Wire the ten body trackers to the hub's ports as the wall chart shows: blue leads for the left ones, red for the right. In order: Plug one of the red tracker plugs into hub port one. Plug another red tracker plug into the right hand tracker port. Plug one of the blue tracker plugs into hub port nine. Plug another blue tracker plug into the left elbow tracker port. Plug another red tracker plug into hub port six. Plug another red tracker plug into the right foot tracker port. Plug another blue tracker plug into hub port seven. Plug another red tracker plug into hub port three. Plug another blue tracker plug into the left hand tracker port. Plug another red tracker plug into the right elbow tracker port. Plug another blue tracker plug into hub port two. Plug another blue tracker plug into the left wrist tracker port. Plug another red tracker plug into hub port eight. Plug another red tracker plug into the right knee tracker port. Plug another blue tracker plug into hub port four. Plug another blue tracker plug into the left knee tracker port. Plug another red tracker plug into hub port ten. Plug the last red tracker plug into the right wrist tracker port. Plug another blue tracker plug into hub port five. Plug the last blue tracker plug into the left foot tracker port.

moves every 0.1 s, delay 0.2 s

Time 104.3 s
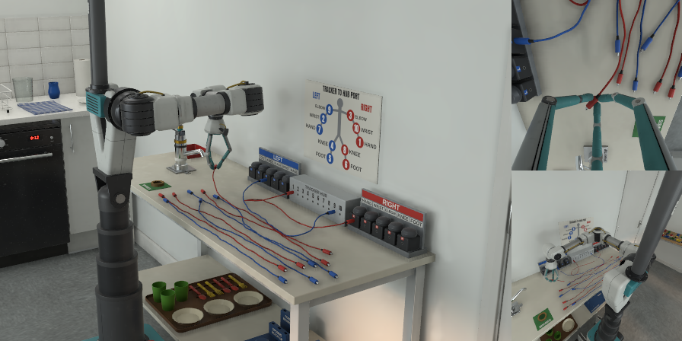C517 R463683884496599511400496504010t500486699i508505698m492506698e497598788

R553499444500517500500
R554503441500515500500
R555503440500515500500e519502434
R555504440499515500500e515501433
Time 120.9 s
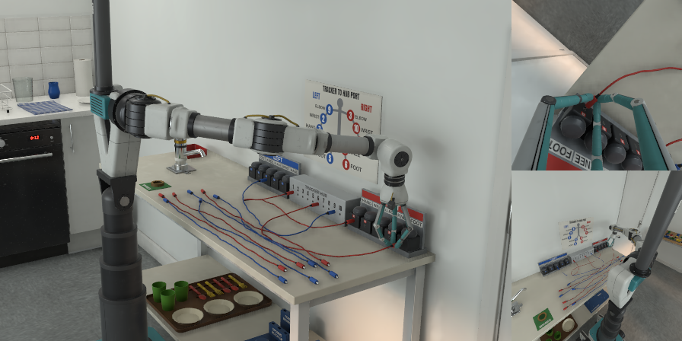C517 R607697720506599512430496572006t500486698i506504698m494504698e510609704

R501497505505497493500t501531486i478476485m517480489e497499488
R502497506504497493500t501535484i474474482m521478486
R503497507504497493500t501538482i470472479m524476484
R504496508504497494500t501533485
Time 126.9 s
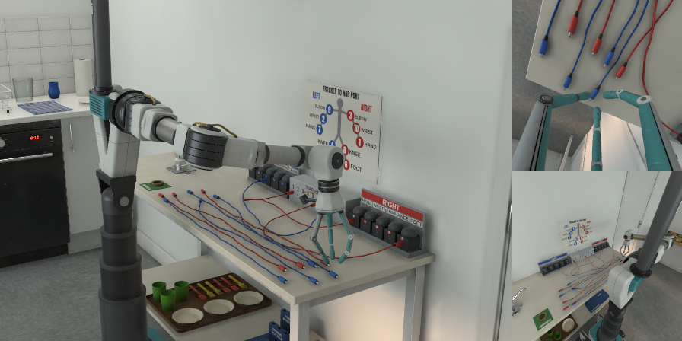C517 R558696688508599494587495548029t500480699i518510699m482511699e470603652

R499521501
R499518501
R499513500
R498509500t500502500i498499500m502498500
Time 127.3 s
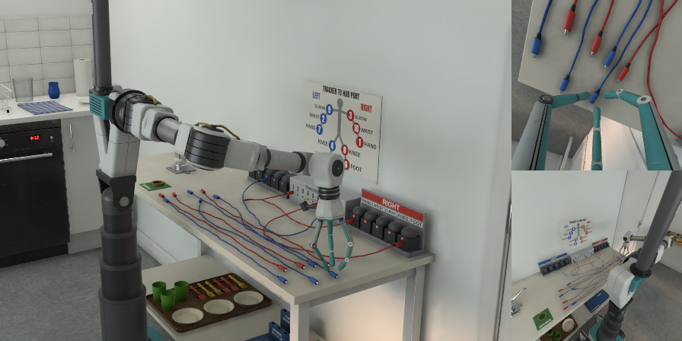C517 R558703688508600494588496548029t500480699i518510699m482511699e472604653

R498507500t500504500i496498500m504497500
R498505501t500504500
R498505500t500504500i496498500m504498500
Rt500504500m504498500
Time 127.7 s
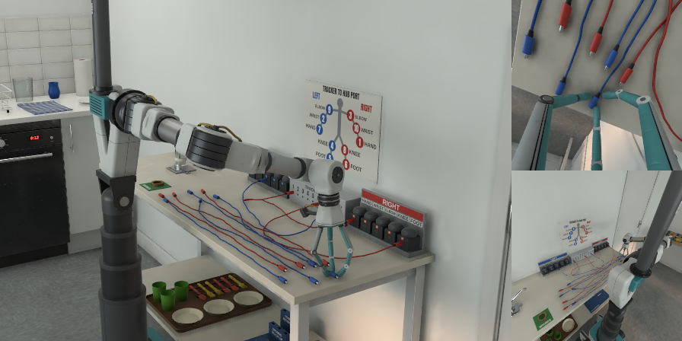C517 R558706688508599495588495548025t500481699i517509699m484509699e472604653

Ri497498501m504498500
R499505500t500504501i497498501m500499500
Rt500498501m499500500
Ri497498500
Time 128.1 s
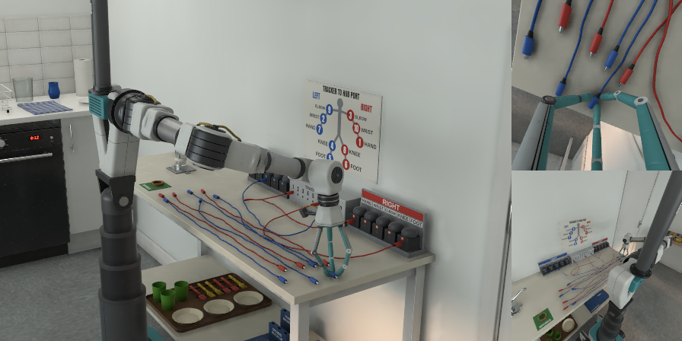C517 R558706688508599494588495548016t500485699i512507699m488508700e472604654

Rt500501500i499499500m503498499
Rt500507498i493496498m509494497
R499504500t500512496i488493495m515491494
R499501500t500515495i485490493m516490493
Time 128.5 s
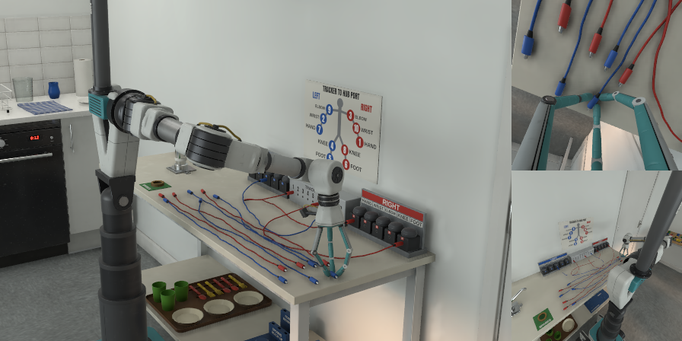C517 R558706688508600494588495548015t500485699i510506699m488507700e473604654

R499497500m511491495
R500492500500499500500i487490494m508490496
R501485503500495500500m507490496
R502478506500490499500t500509498i494492497m502492498
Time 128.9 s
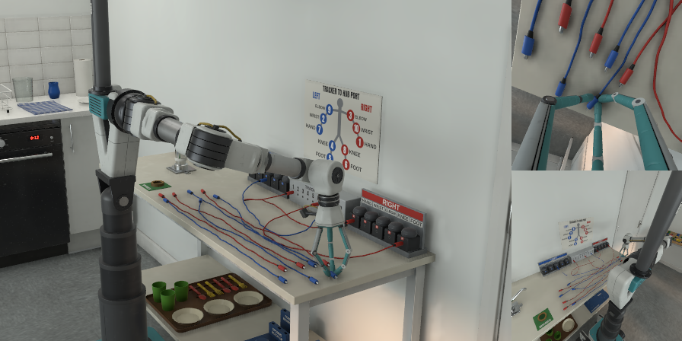C517 R558706688508600494588496548008t500487698i507506698m494506698e472604653

R504472511500481499500
R506469515500473499500t500511497i495491497
R508466519499467500500i496491497m503493498
R509465520499464500500
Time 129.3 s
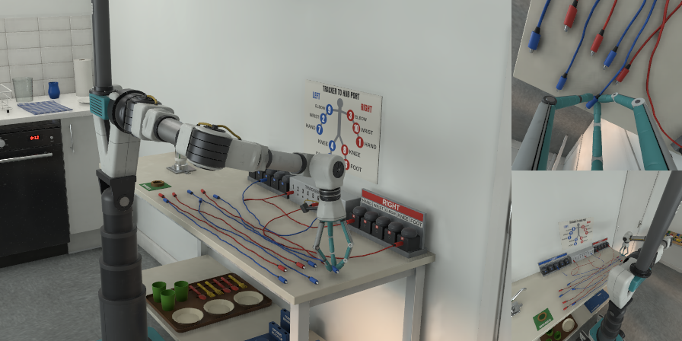C517 R559700690509599496581495559009t500485699i507505698m493505698e472604653

R510464521499462500500
R510465521500462499500t500513496m502493499
R508468525500463499500
R505471532500464499500
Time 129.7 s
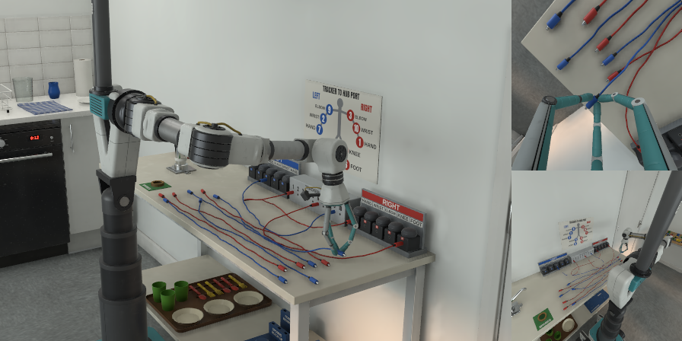C517 R563689696511599499551496586009t500485699i507505698m493505698e474603654

R499479544499468499500
R494488557499471499500t500512496i497491498m501492498
R488496569500474500500
R485500575500476500500
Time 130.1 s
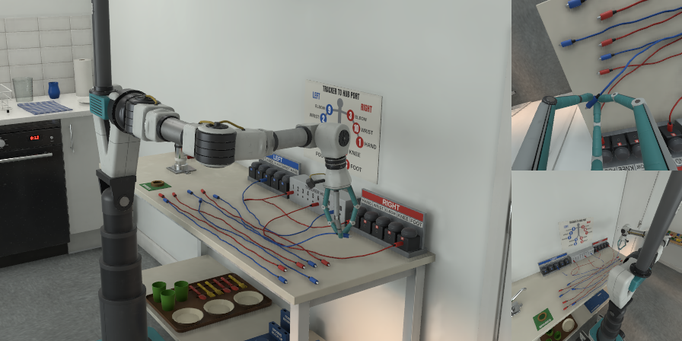C517 R564681707511599503515496599009t500486699i507505698m493505698e478603658

R483503579500478500500e527501524
R482503580500478499500e529499527
R482503580501478499500e530499531
R482503580501478499500e531502535
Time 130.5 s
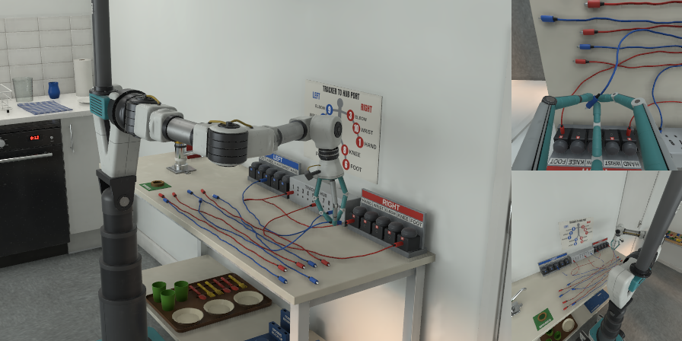C517 R560681731510599505488496599009t500486699i507505698m493505698e487604665

R482503579501478500500
R482503579501478500500
R482504580501478500500
R482504580501478499500
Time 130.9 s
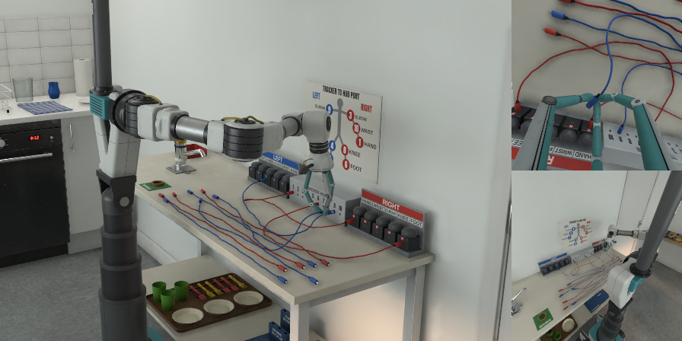C517 R555682754510599508467496594009t500486699i507505698m493505698e494604674

R483505579501478499500e528505552
R485506575501479499500e525503552
R490511563501483499500
R497517549501488499500i496491497m500493499
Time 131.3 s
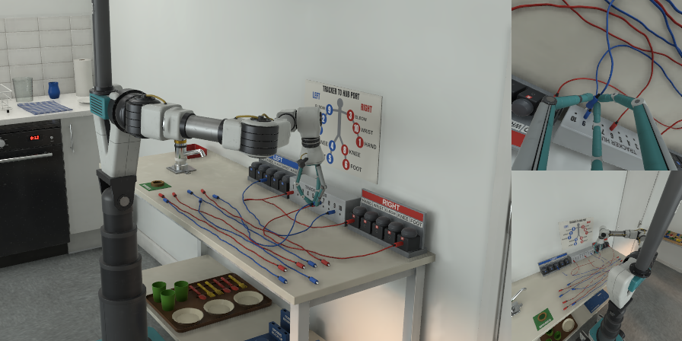C517 R549684783508599511442496581009t500486699i507505698m493505698e506606694

R504524532500493500500
R509528520
R509525512
R507519507
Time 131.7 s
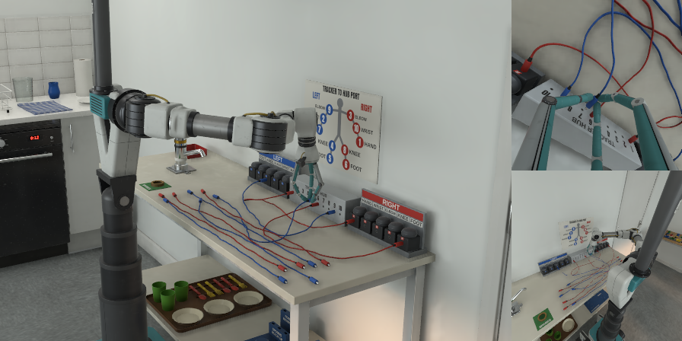C517 R548689798506599512432496573009t500486699i507505698m492505698e510608704

R503510504501500499500
hold
hold
R499499500
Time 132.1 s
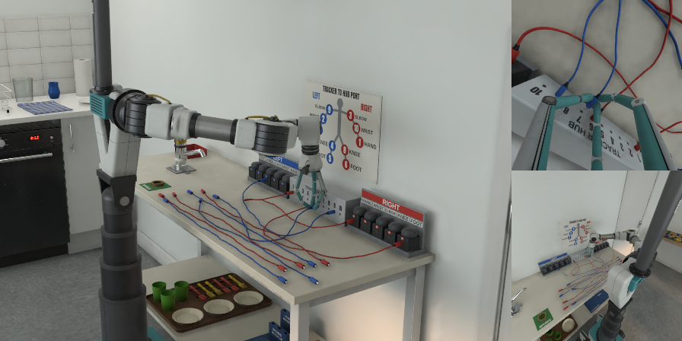C517 R551697801506599512431495572009t500486699i507505698m492505698e511611708

R499499500
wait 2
R502499501500501500500t501517494i493489496m503491497
R504499503500502501500t501524491i485483491m513484493
R505499504t501527488i480480487m518481489
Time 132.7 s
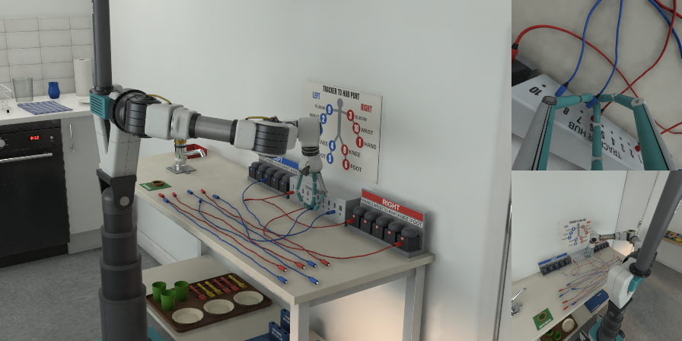C517 R551697801506599512431495572009t500486699i507505698m492505698e511612708

R505499504t501528488i480480488
R503499503t501528488i481480488m516482490
R503498503500500499500t501528488
R502498503501498497500
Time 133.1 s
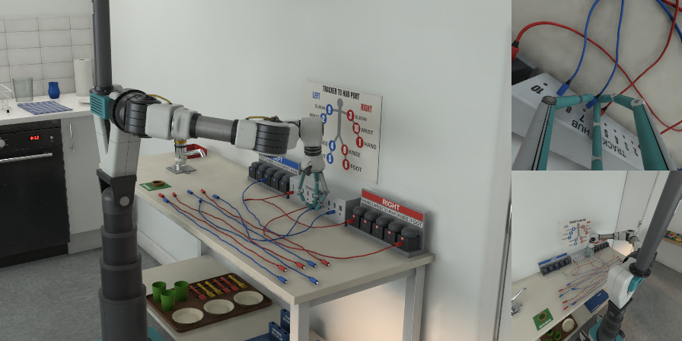C517 R553697802506599512432495574006t500487698i506505697m494504698e511612710

R502498503503497495500
R503498504504496494500t501530487i480478487m516480489
R504498504504496494500t501533485i476476484m520478487
R504498504504495493500t501536482i472474481m524476484
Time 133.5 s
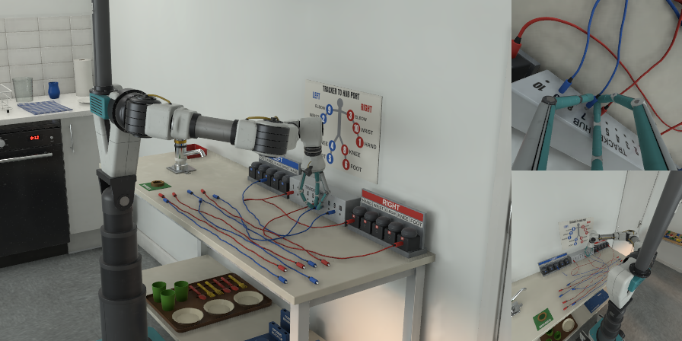C517 R554697803509599515430496572006t500487698i506505698m494505698e511612709

R505497505505495493500t501535484i471472480m525475483
R506496506505496494500t501534485
R507496507504497495500t501533485m524475484
R508495508503498496500
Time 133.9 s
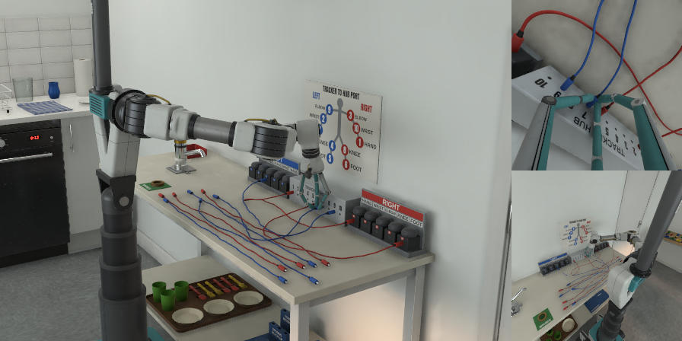C517 R555698803514597519427497568006t500487698i506505697m495504698e510613706

Rt500532486i464478478m534479478
hold
hold
Rm531478479
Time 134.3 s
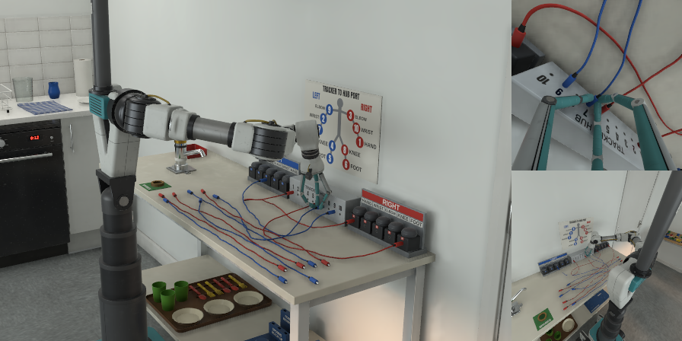C517 R556697804516597521426498567005t500488698i506506697m497505697e510613705

hold
R502496504
R498496502
R495497500t500516494i482487491m516488491
R494497499t500501500i500500501m501500500
R493497499t500499500i501501500m500501500
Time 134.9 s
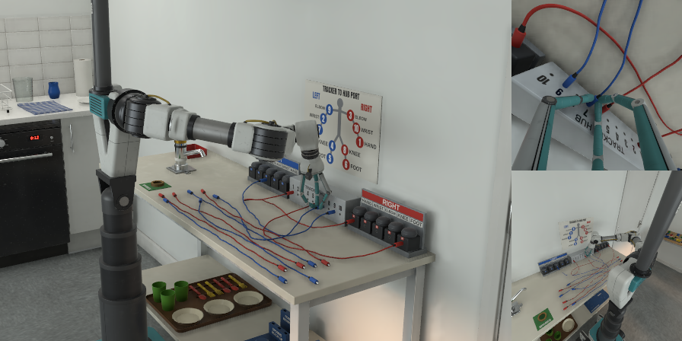C517 R556697804516596521426498567005t500487698i505506697m497505697e509613704

R493497499t500499500i502501500m499501500
R494497498t500500499i502501499m499501499
R495494498t500500499i502501500m499501500
R494487497m499501500
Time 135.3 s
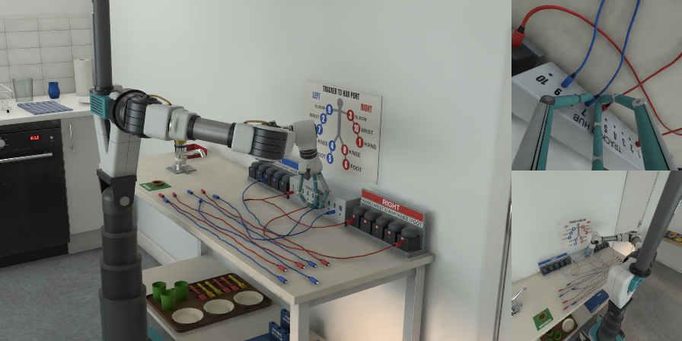C517 R555697803517596522426498567010t500483698i508507698m495506697e509613703

R492476496e498488491
R484468498500498500500t500496501i506503501m492504501
R474464504499495501500i508503501m490504501
R461469515498490501500t500497501m490503501
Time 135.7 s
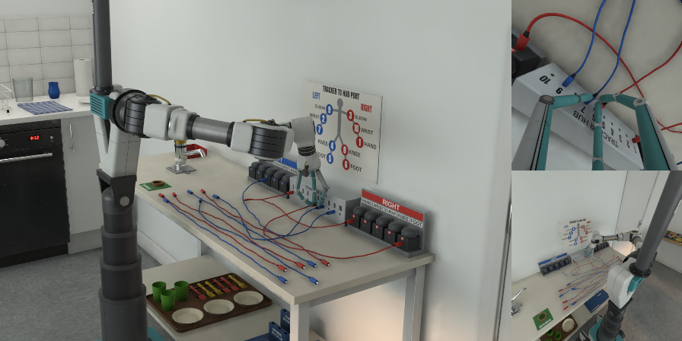C517 R552691802517596522425498566014t500483698i510508698m493508697e508611701

R449478528498484502500t500499501i504501501m494501501
R439488539497479502500t500499501i502500501m497500501
R433494546497477503500e511496535
R430497550497476503500i501500500
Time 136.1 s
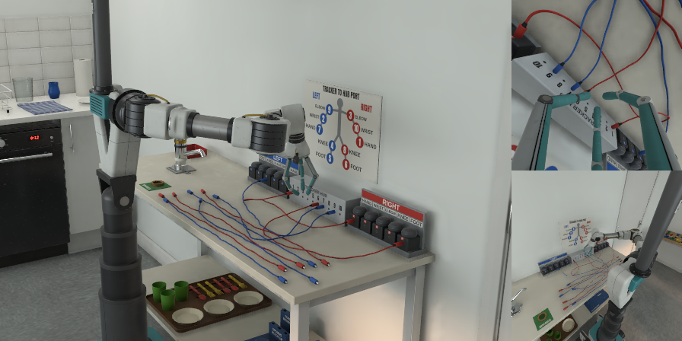C517 R538683809512597522416498555028t500480699i517511699m483510699e510608703

R429499551496475503500
R429499551496475502500
R428498551496475502500
R428498551496475502500e505498560
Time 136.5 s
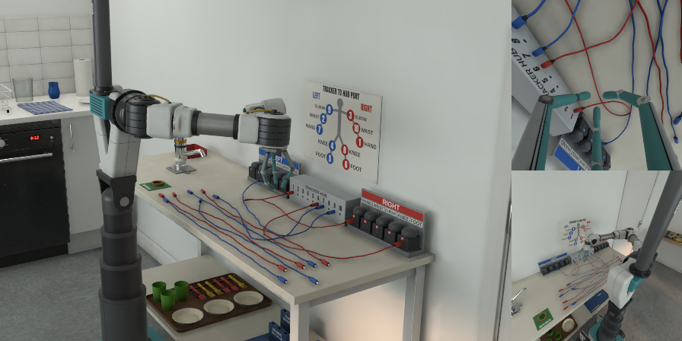C517 R515683825504598520405497530029t500479699i518511699m482510699e513607719

R428498551496475501500e501499566
R428499551496475501500e497498569
R428499551496475501500e493498570
R428499551496475501500
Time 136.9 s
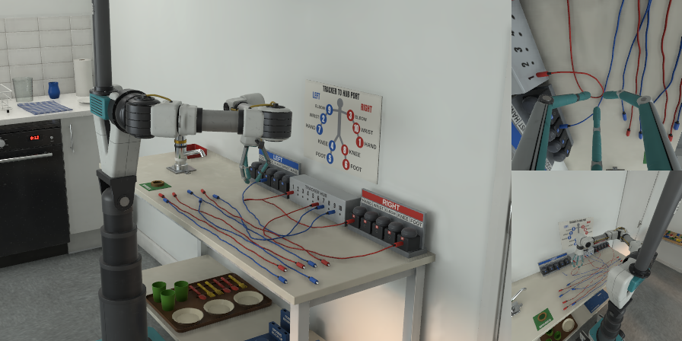C517 R492683841497599516400497503029t500479699i518511699m482510699e514607741

R428499551496475500500
R430502549497476500500
R435507546497479500500
R444516539498484500500
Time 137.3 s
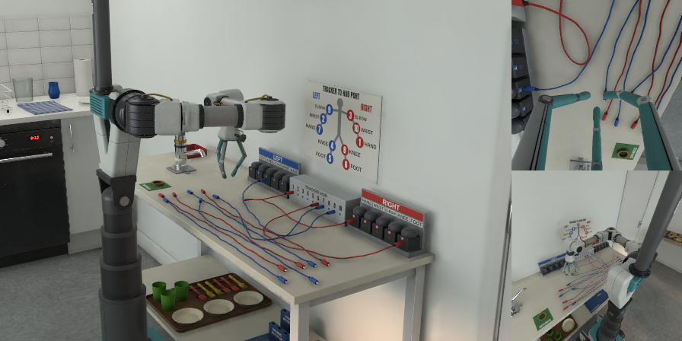C517 R469683857493599509403496475029t500479699i518511699m482510699e509606766

R455526531499489500500e477514544
R467531522
R478528514
R487519508
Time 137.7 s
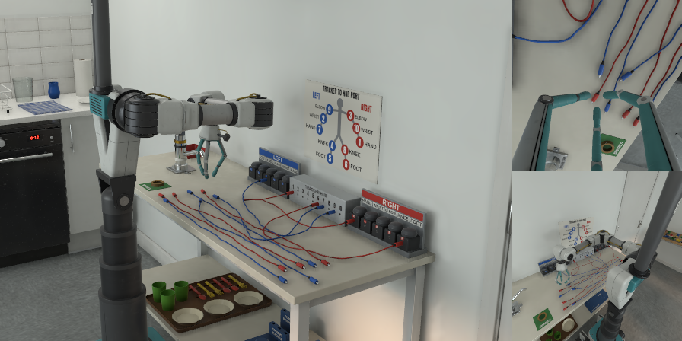C517 R453690868492600506408495461029t500479699i518511699m482510699e501610782

hold
hold
R498501501
hold
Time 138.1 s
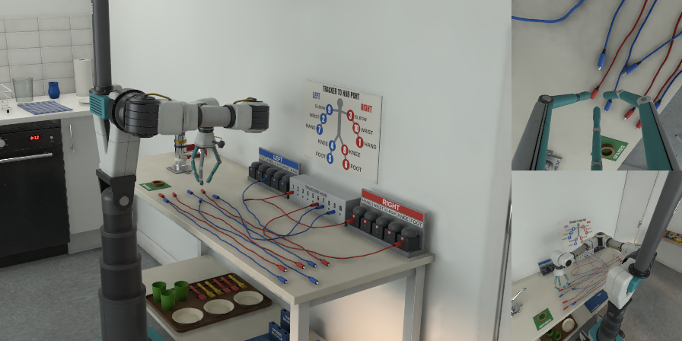C517 R450695870492599506408495460029t500479699i518511699m482510699e499613785

hold
R499499500
hold
R499499499
R499500499
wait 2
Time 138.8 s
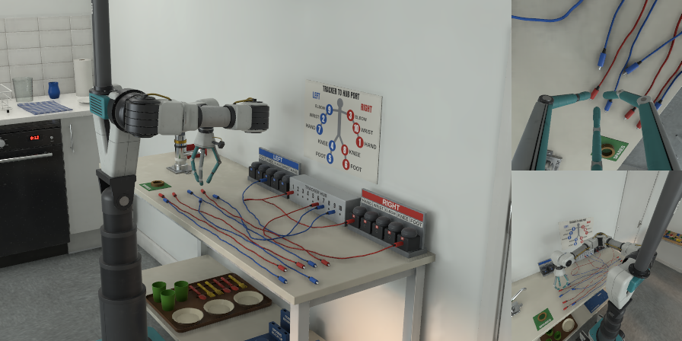C517 R450695870492599506408495460029t500479699i518511699m482510699e499613785

hold
R499504501
R498509501500501500500
R498516501
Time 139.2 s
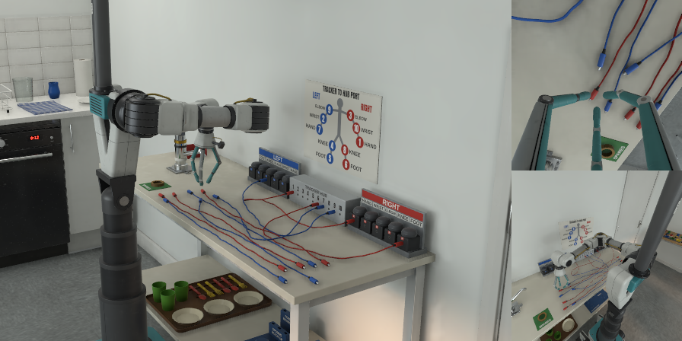C517 R450696870492599507408495461029t500479699i518511699m482510699e499614785

R498521501500502500500
R499522501
R499519501
R498514500500501499500
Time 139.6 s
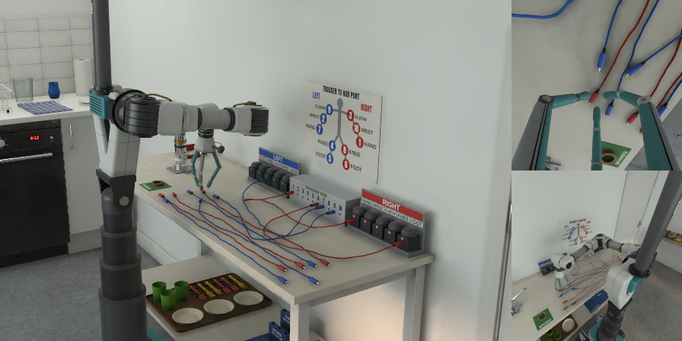C517 R450702870492599506408495462029t500479699i518511699m482510699e498617785

R498510500t500503500i498499500m501499500
R498507500t500505500i496497500m503498500
R499506501t500505500m503498500
R499506500t500505500i496498500m503498500
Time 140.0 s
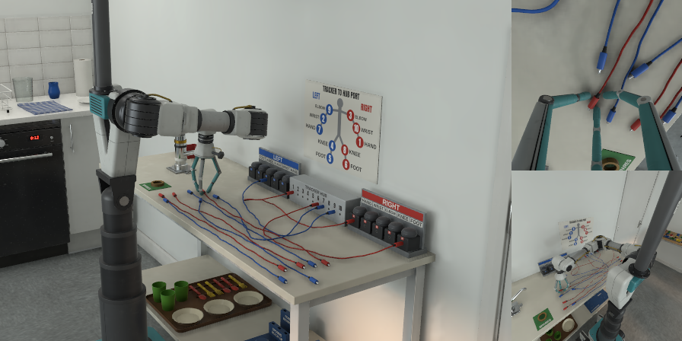C517 R450706870493600507407496463025t500482699i516510699m483510699e498619785

Rt500504500i497498500m503498500
R498506500t500504500m503498500
Rt500500501i498497500m499500500
Rt500499500i498498501
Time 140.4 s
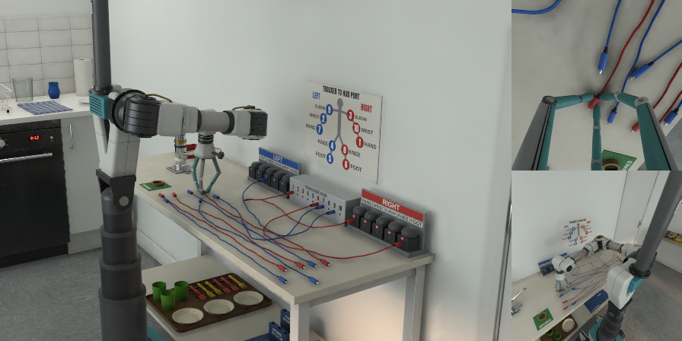C517 R450706870493600507407496463017t500486699i512508699m486508699e498619785

Ri498498501
Rt500501500i499499500m503498499
Rt500508498i494497498m510495497
R498504500t500513496i489493495m516491494
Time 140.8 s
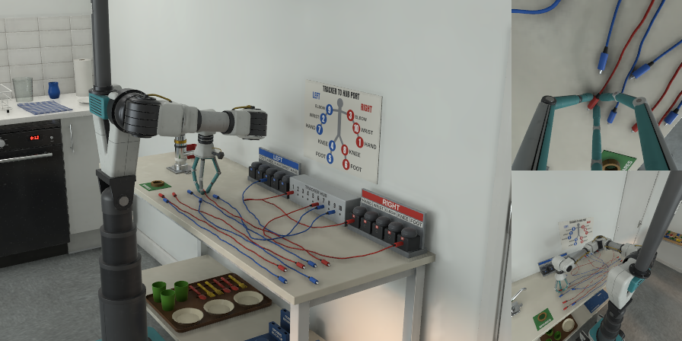C517 R450706870493600507407496463017t500485699i510506699m485508699e497620785

R497502500t500513496i486491494m514491495
R497497499i488490494m509491496
R497492499499501501500i489490495m506491497
R502483500500505501500i490490495m505491497
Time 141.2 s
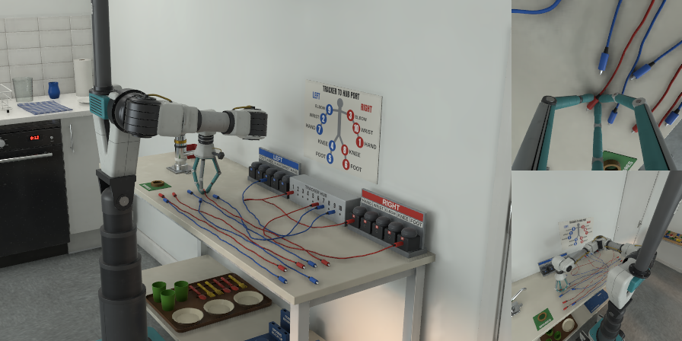C517 R450706870493600507407496463009t500487698i507506697m493506697e497620785

R508473501500511500500t500510497i496493498m500494499
R515463501501520500500i497493498e509480491
R522456501501528500500i498492498e511477487
R528451501501534500500e512473485
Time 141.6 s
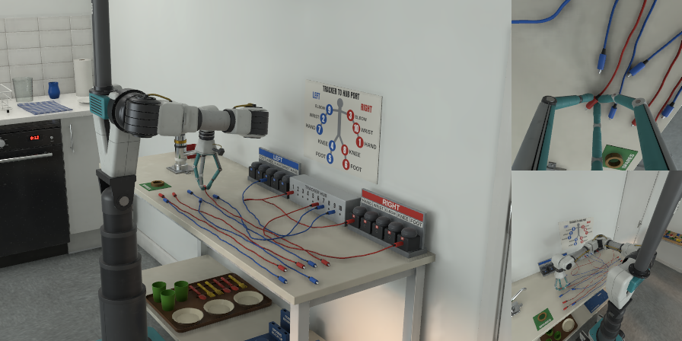C517 R451701870493600507405496470009t500486698i507506697m492506697e498618785

R531451498501536500500
R538459491501534500500
R544470481501530500500t500511497i497491498m500494500
R553484469500525500500
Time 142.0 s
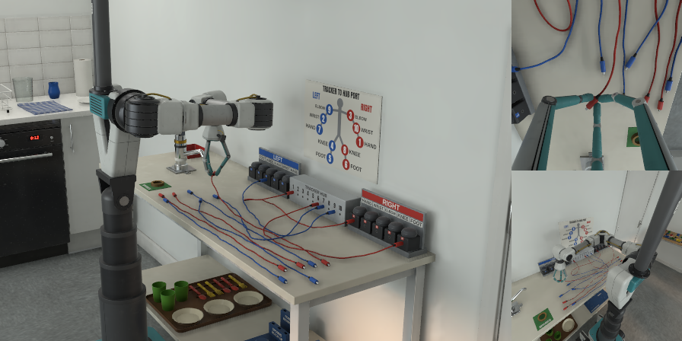C517 R462684870497599511401496510010t500486698i507506698m492506697e503608778

R559495459500522499500
R563502453500519499500t500512496i498491498m499494499
R564505451500518499500e517502439
R565505450500518499500e514499438
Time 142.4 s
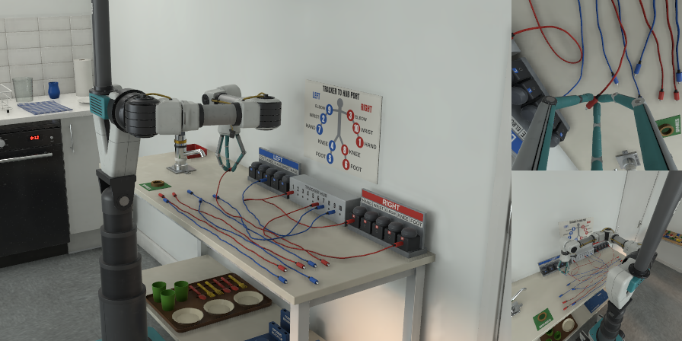C517 R481681859500599512407496536010t500486699i507505698m491506698e510607762

R565505451500518499500
R565505451500518499500
R565505451500517499500
R564506452500517499500
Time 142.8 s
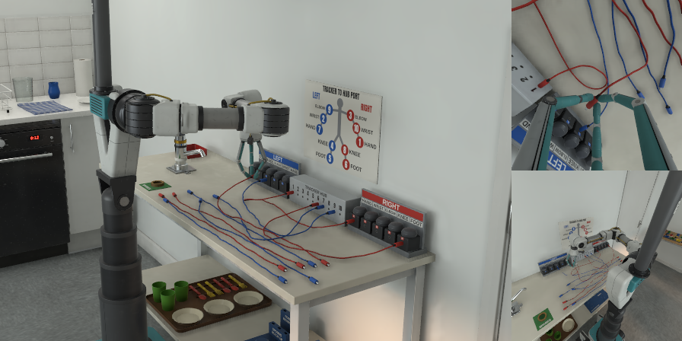C517 R503683843503599512416496554010t500486699i507505698m491505698e514607743

R561508455500516499500e499503454
R553513464500514499500e498505466
R544518475500510499500e498507479
R532525489499506499500e499510495
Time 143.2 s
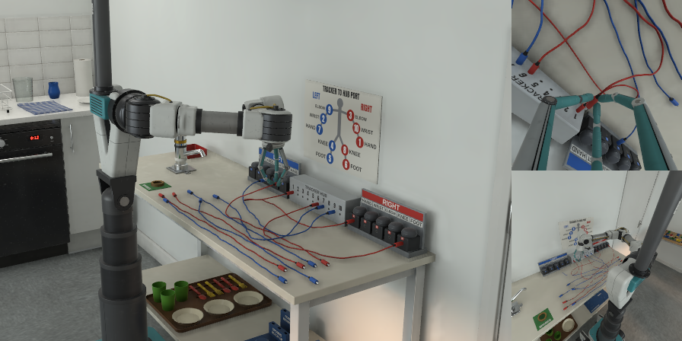C517 R522685830505599512426496567010t500486699i507505698m491505698e514608731

R523528500
R514526505
R509519506
R504510504
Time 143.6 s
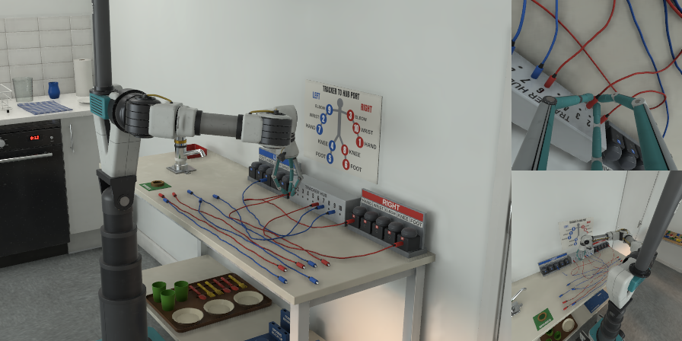C517 R533694826506599511431496572010t500486699i507505698m491505698e514611728

hold
R499501501
hold
R498499500501500500500
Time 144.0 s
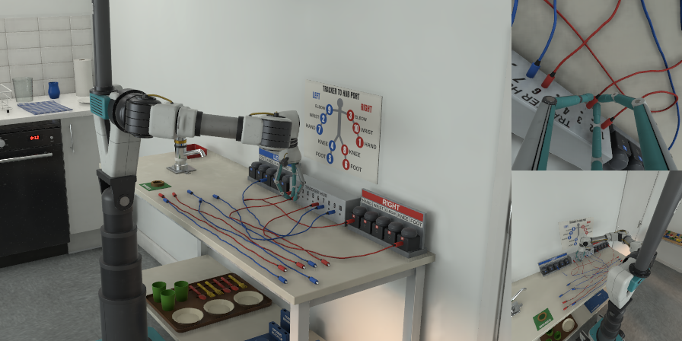C517 R535697827507599511431497572010t500486699i507505698m491505698e514613729

hold
hold
hold
hold
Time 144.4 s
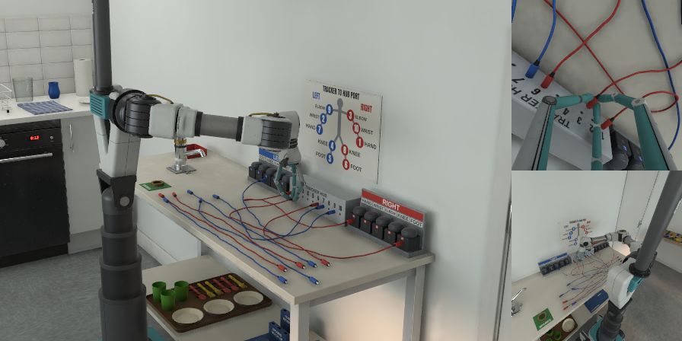C517 R535697827507599512431496572010t500486699i507505698m491505698e514613729

hold
hold
R498498501
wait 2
R502499502500502500500t501519493i490486494m506489496
R505499504500503500500t501526489i482480488m516483490
R506500504i482480488m516482490
R505499504t501527489
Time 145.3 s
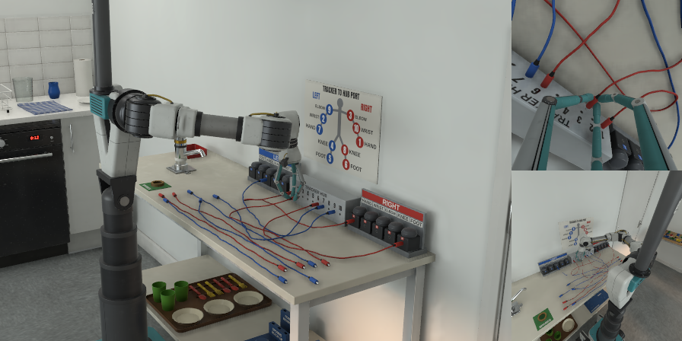C517 R535697828507599512432496573008t500487698i506505697m492505697e514613729

R504499503t501527489i484480490m514483492
R503498503
R503499503501498498500
R504499503503497496500t501529487i482478488m514482491
